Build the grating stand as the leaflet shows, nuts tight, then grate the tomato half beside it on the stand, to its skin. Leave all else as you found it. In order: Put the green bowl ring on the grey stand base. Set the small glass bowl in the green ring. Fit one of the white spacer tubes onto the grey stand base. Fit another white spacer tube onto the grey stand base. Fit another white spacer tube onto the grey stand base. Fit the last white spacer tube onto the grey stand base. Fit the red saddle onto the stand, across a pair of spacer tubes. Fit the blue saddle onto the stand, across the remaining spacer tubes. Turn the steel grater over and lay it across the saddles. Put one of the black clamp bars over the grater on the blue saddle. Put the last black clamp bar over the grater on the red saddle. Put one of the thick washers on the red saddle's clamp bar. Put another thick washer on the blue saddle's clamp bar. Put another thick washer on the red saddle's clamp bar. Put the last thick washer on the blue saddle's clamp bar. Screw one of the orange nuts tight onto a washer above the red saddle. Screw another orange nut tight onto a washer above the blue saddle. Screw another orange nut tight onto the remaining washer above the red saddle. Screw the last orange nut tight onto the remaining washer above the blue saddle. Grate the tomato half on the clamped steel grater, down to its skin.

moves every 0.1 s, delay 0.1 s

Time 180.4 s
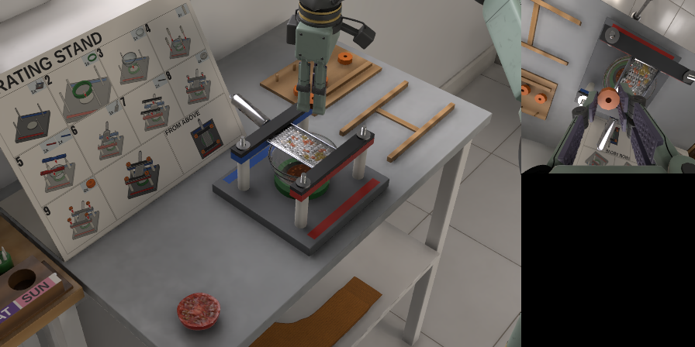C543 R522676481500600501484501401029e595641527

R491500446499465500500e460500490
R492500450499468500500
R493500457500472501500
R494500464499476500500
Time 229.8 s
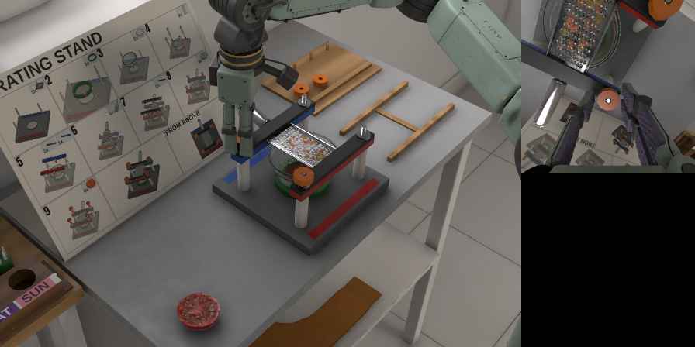C543 R494684472500600500496500400040e568645518

R500500500500533500500
R500500500500556500500
R500500500500561500500
R500500500500561500500e506479495
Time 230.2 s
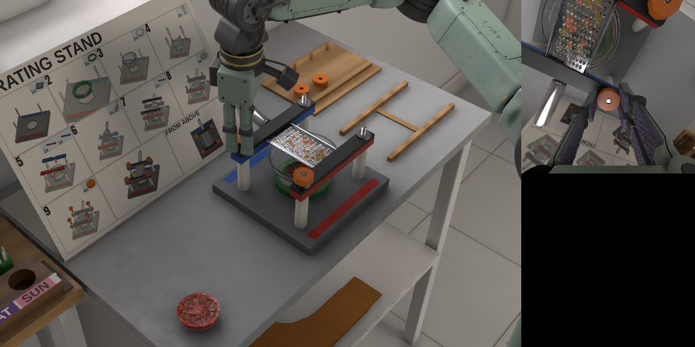C543 R494685472500600500463500407030e569642518

R500500500500562500500
R500500500500561500500
R500500500500561500500e502495499
R500500500500562500500e500499500
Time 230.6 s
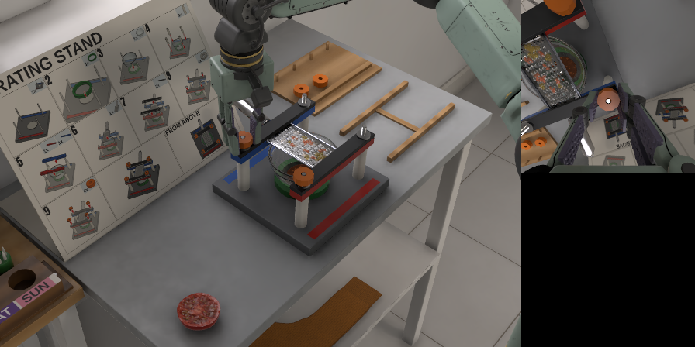C543 R494685472500600500402500480029e572634516

R500499500500561500500e498504501
R500499500500560500500
R500499500500561500500e499501500
R500499500500561500500e500499499
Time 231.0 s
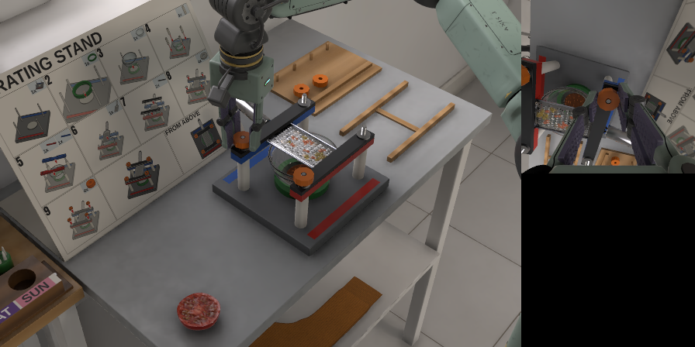C543 R493685472500600500422500563029e572634516

R500499500500561500500e499504501
R500500500500562500500
R500500500500562500500e500499500
R500500500500561500500e500500500
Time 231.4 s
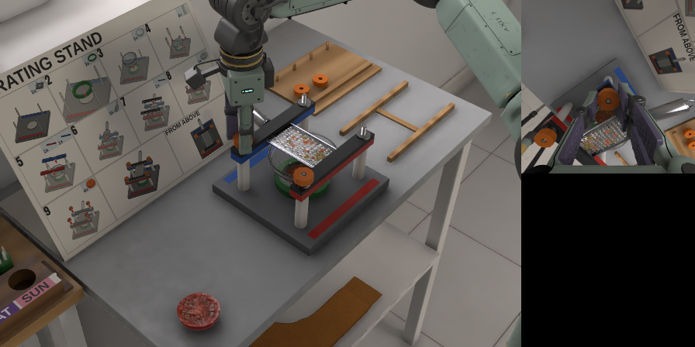C543 R493685472500600500500500600029e572634516

R501500500500561500500e499503501
R501500500500562500500e500501500
R501500500500561500500e499503501
R501500500500560500500e500501500
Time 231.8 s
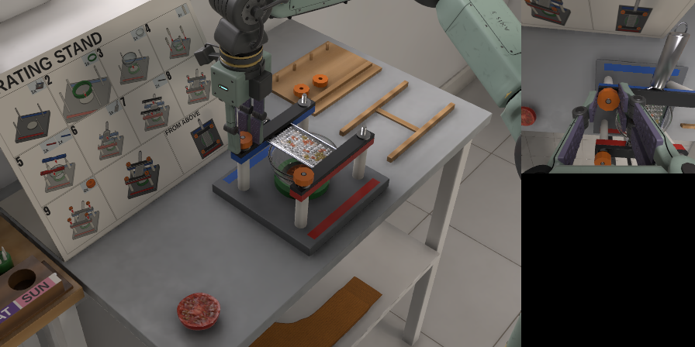C543 R493685472499600500577500564029e572635516

R501500499499562500500e501497499
R501500498499562500500e500499500
R501500498499558500500
R500500499500539500500
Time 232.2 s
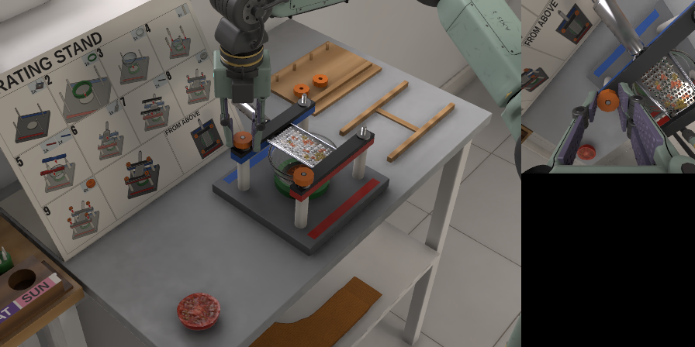C543 R493685472500600500599501483030e572633516

hold
hold
hold
R501500499499514500490e500499499
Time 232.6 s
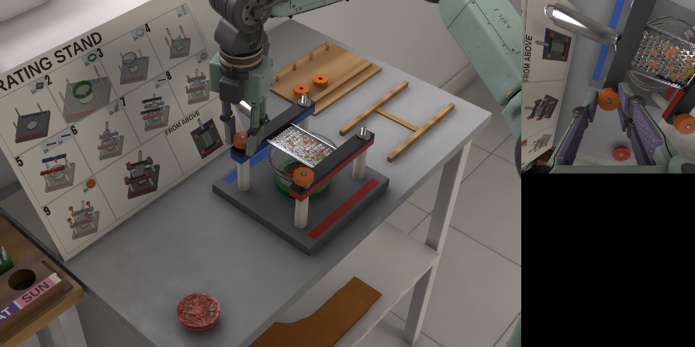C543 R493685472500600500592501461029e572632515

R501500500499525500500
R501499499500520500500
hold
hold
